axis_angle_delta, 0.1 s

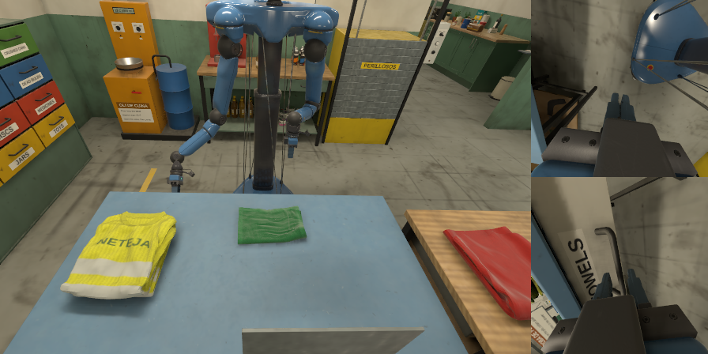R 466 -509 709, 71 0 -71, -71 0 -71, 30. L 264 126 861, 10 0 -99, -99 0 -10, 6. Base. Camera 1436 -103 1690, -76 6 -65, 4 100 5

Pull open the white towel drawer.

right position: 0.7 0.0 -0.8; rotation: 1.00 -0.02 -0.01 0.3
left position: 0.0 0.0 0.0; gripper: 0.8
base: 0.0 0.0 0.0
